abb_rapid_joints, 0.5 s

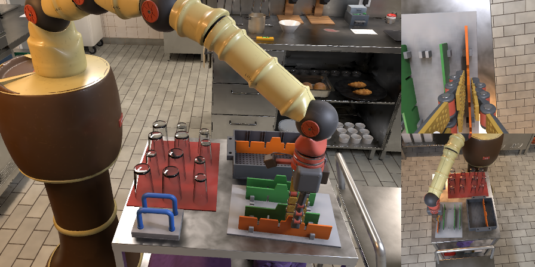R joints 35 70 12 38 0 60 -25, 707 -472 64, 0 0 -100, -16 -99 0, 9. Torso joints 415. Base. Camera 461 -1072 699, 2 84 -54, 100 -2 0
MoveAbsJ [34.9,69.7,11.6,38.4,-0.2,59.8,-25.3], vmax, fine, tool0;
g_MoveTo 9.4;
Set_torso [415.1];
Set_base [0.0,0.0,0.0];

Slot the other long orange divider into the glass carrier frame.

MoveAbsJ [34.9,68.3,11.7,39.2,-0.2,60.3,-25.4], vmax, fine, tool0;
g_MoveTo 0.0;
